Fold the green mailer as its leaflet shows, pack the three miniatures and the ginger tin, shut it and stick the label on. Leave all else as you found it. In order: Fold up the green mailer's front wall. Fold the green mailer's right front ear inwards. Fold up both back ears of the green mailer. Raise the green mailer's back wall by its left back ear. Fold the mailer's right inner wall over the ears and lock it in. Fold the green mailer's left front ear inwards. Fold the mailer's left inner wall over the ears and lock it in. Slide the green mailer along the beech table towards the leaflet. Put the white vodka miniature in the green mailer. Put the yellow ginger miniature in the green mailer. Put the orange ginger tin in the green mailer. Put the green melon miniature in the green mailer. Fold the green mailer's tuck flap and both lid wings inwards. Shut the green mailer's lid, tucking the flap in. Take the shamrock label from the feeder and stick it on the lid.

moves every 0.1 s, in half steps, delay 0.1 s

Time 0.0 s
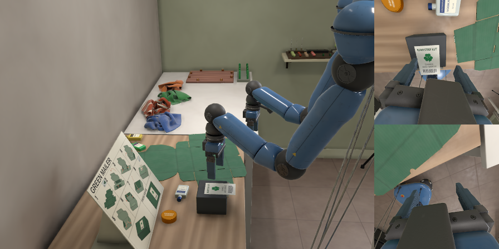C523 R570694673500600500535500594094e620649612 L519681567500600500535500594094e574646514

hold
B500498501
B501493504
B503485507
B504477510
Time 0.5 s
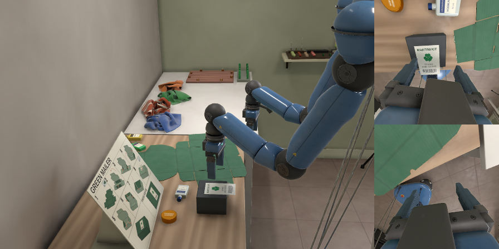C523 R569694673500600500535500594094e620649613 L519681567500600500535500594094e575646515

B505470514
B507464517
B508458520
B509453523
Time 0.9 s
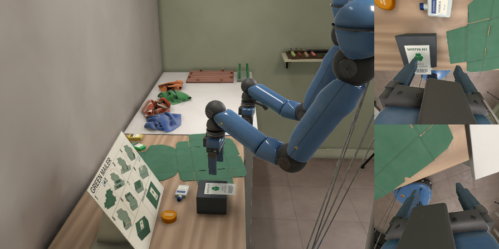C523 R565694685500600500530500595094e619649625 L520681577500600500530500595094e578646525

B510448525
B511444527
B512441528
B512439529
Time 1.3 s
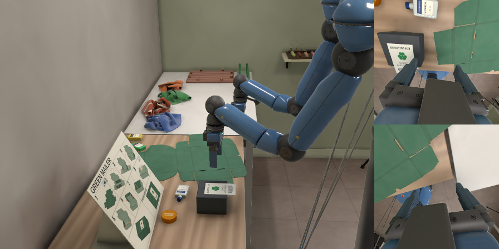C523 R557694702500600500523500597094e615649646 L521681590500600500523500597094e582646543

B512438530
B513437531
B513437531
B512438530
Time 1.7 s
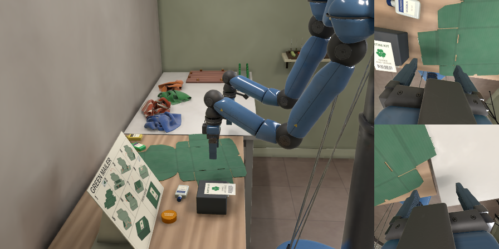C523 R545694722500600500513500599094e609649671 L520681607500600500513500599094e585646565

B511440529
B511443528
B511446526
B510450524
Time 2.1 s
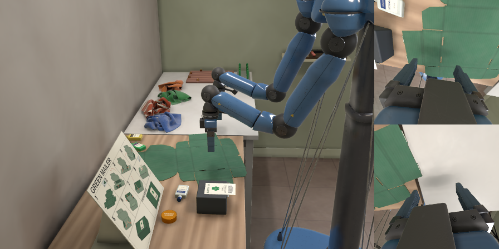C523 R534694737500600500506500600094e600649695 L518681621500600500506500600094e586646587

B508455521
B507462519
B506468516
B505474513
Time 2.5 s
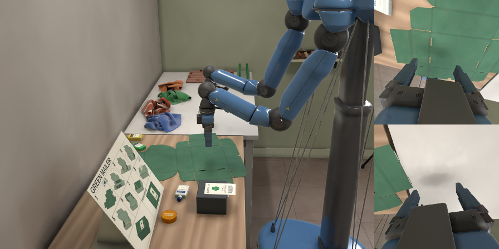C523 R522694751500600500498500600094e593649712 L515681634500600500498500600094e586646604

B503481509
B502488505
hold
hold
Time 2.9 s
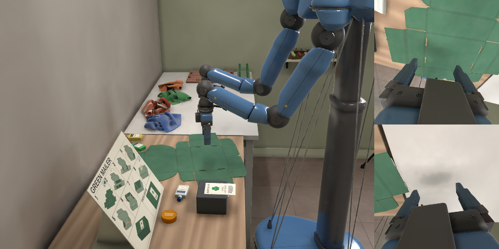C523 R518694756500600500496500600094e589649719 L513681639500600500496500600094e585646611

hold
hold
hold
hold
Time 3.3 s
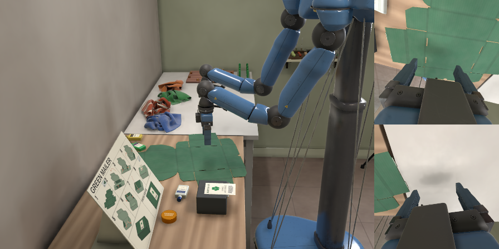C523 R519694755500600500496500600094e589649719 L514681638500600500496500600094e585646611

R512504477500482500461 L493508511504516504476
R524504448502464502500 L486518517507534509500
R532504429502454502500 L486522519509542513500
R536504423502448502500 L484524520510544515500
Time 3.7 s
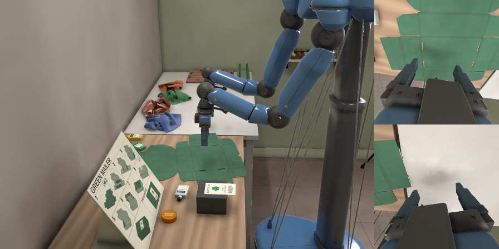C523 R522695748499600501478499598094e593650716 L511684641496600504513497599084e586646611

R536506423502448502500 L481524524511546513500
R534508425502448502500 L481524524511548513500
R534508427500448502500 L481524526510546515500
R534508425500448500500 L483524526511546513500
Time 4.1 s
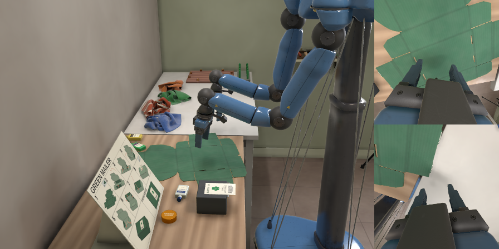C523 R529696733497600502445497584055e605654708 L508689645490599513543492590070e587647610

R534506423502448502500 L483524524511546513500
R534506423502448502500 L483524524510546515500
R536506425500448502500 L485524525510546515500
R534508425500448502500 L483522524511546513500
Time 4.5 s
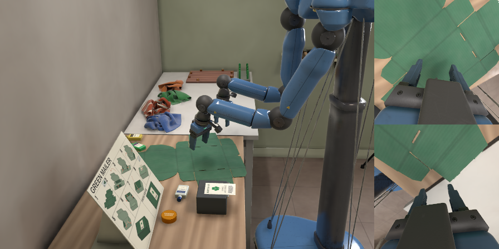C523 R537698714495600502414495551055e617654705 L504695652486595527576493565070e587647609

R534508425500448502500 L483524524511548513500
R534508423502448502500 L485530525511546513500
R531514419502450502500 L488540521509540513500
R527520416500456500500 L490548517507534511500
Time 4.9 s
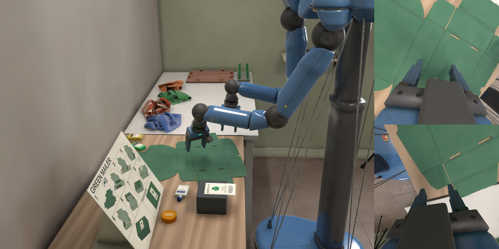C523 R545700697493600501401492513055e626654705 L500702657489591539594497534070e583645609

R520526422500468500500 L495546510505520507500
R511532431500482500500 L498542502
R502534440498492500500 L500530500
R497534447 L500520500
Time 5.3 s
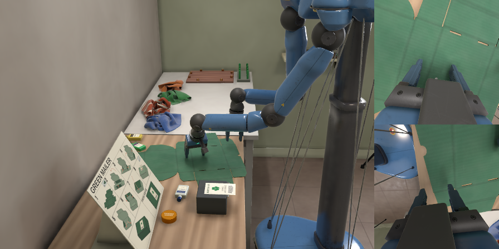C523 R548706680492600500401492492055e628654708 L499712659490590543597500522070e580643610

R497532453 L502520500
R496528459 L502526500
R494518477 L502528500498500500500
R493508493
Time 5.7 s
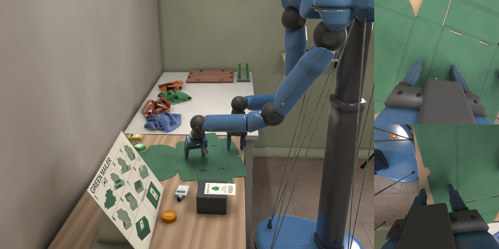C523 R548712671492600500401492492055e624654708 L499712659490589544597500523070e579642610

R494502499 L502528500
hold
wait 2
R494502501
R490502501
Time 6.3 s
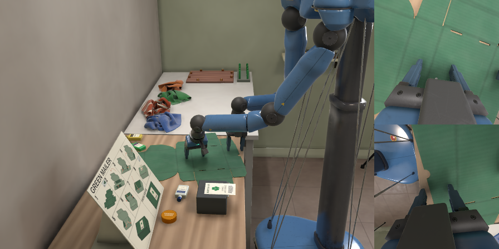C523 R548713670492600499401492492055e623654708 L499712659490590543597500523070e579642610

hold
hold
R494504499
R488508499
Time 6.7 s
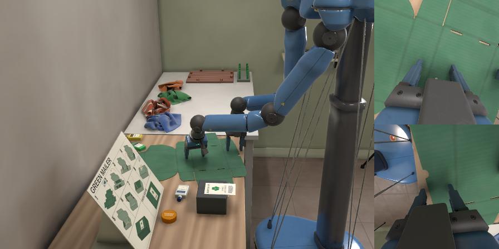C523 R548713670492600499401492492055e623654707 L499712659490590543597500523070e579642610

R480512500
R470510499 L504532500
R464506498 L506534501
R464504498 L510538501
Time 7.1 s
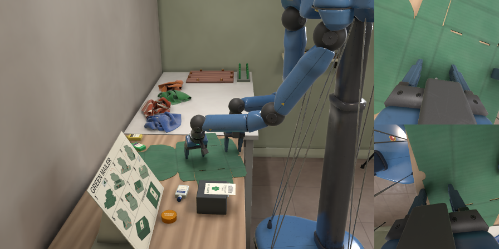C523 R545714670493600499401493492057e620654706 L499712659490589543597500523070e579642610

R466502498 L512542501
R470498497499500508500 L514542501
R472490497
R472484497499500512507
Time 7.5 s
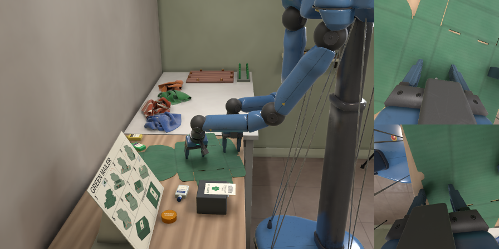C523 R544714670495600500400495491058e618654705 L499712659489589544597501523068e579642610

R474480495
R474478495497502510500
R474480495497502512500
R472480495
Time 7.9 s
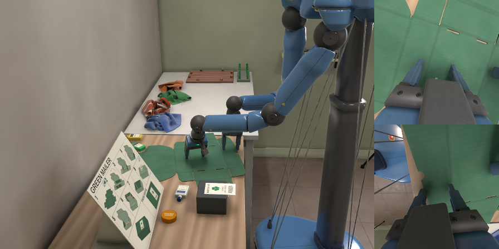C523 R543710670492600500401492491058e618654705 L499712659489589544597501523068e579643610

R474482495497502510500
R492496497497502512500
R510512499497502512500 L512540503
R514528501499502508500 L506536503
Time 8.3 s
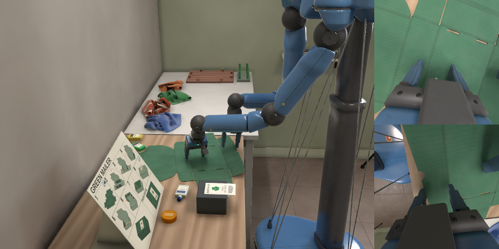C523 R543708670487599499401487491056e621654706 L499712659489589544597500523068e579643610

R510534503500500504500 L500530502
R492524501 L498530500
R478510500500500502500
R474500499499500508500 L498530502
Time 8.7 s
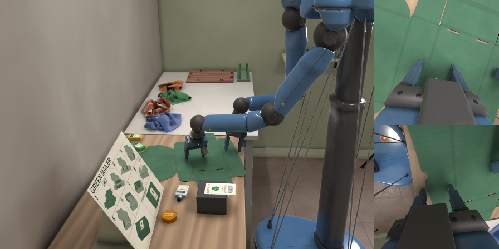C523 R545713670483599498402483492056e625654708 L499712659490590543597500522069e578642610

R480496498498500516500
R484486498498500522500
R484478498497500528500
R482472498497500528500
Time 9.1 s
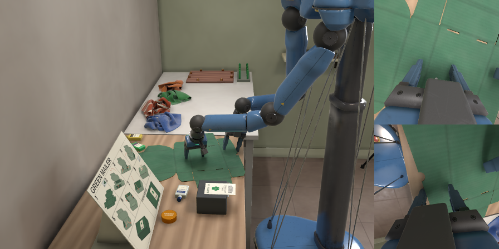C523 R543711670474597498404474492056e627654710 L499712659490590543597500522069e578642610

R480468498497500526500
R476468497498500522500
R474472497496500518500
R478482498
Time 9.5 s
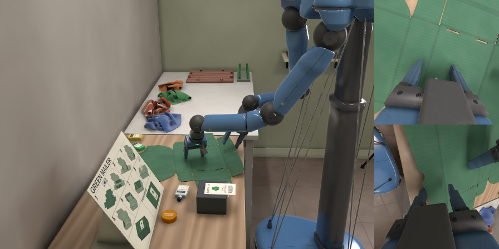C523 R542705670458591497410458492057e633653715 L498712659489590543597501523069e578642610

hold
hold
hold
R466486496499500506500
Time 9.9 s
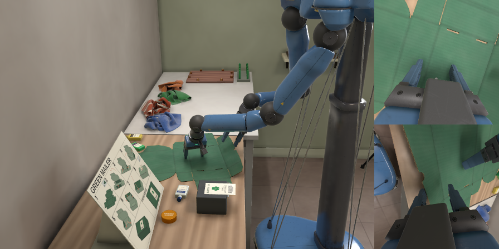C523 R541703670455589496411455492057e634652715 L498712659490590543597500523069e578642610

R448474497499498508500
R440470498495498508500
R442472498493500507500
R440480498491500507500
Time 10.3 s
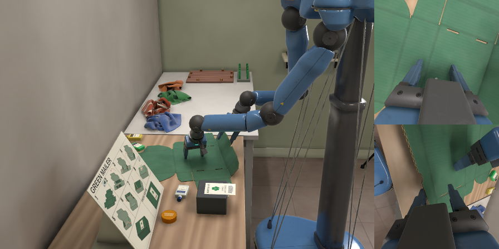C523 R534698669452588494413452491056e630653712 L498712659490590543597500523069e578642610

R438488497491500507500
R438498497492500503500
R438508495494500499500
R440518496496500498500
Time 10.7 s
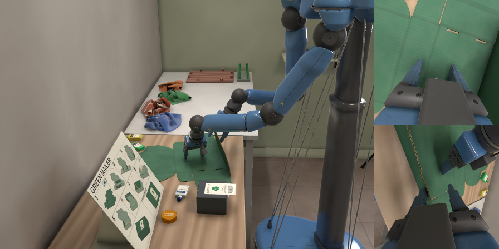C523 R522696669450586489414449494056e624654707 L498712659490590543597500523069e578642610

R446526496498500498500
R450534497501500494500
R456538497501498492500
R460546498501498494500
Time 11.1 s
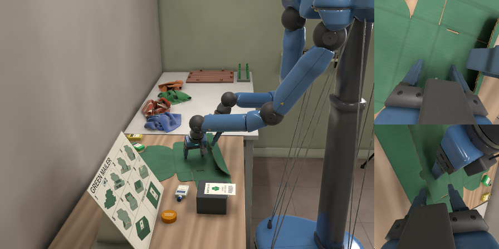C523 R513700668453587488412452495057e614654703 L498712659490590543597500523069e578642610

R462554496500500496500
R466550496
R468546499498498504500 L506530503
hold
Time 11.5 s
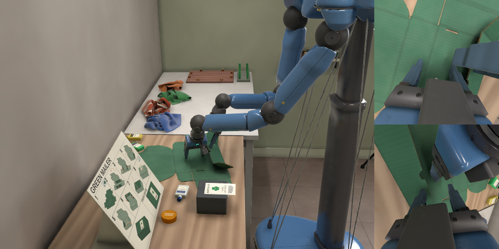C523 R511704667459591489409459495056e607654701 L498712659488589543597502523068e577641611

hold
hold
R480528500
R480534500
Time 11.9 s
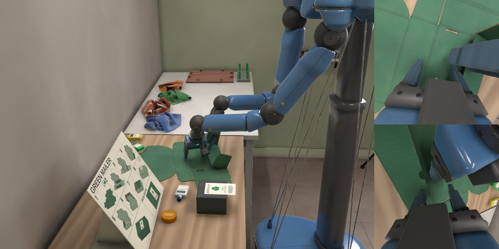C523 R509706667460591489409459494056e607654701 L498712659489589544597501523069e577642611

hold
hold
R484514500497500508500 L500528500
R490494501497500512500 L496526500
R502480502496498516500 L492522499498498500500
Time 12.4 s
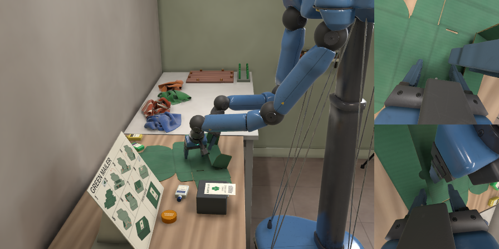C523 R509706667460591489409459494056e607654701 L498712659489589544597501523069e577642611

R514468501496500516500 L490520497498498500500
R530470503497500512500 L490518497498498500500
R538474504499500508500 L488516497
R542480506501500506500
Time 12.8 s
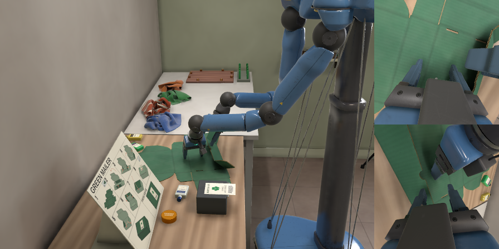C523 R513699668451586487413450495055e616655704 L497712658490590543597500523069e577641611

R544484507502500504500 L494516499
R553486510504500500500 L496516500
R563488517504500496500
R567494529503500492500
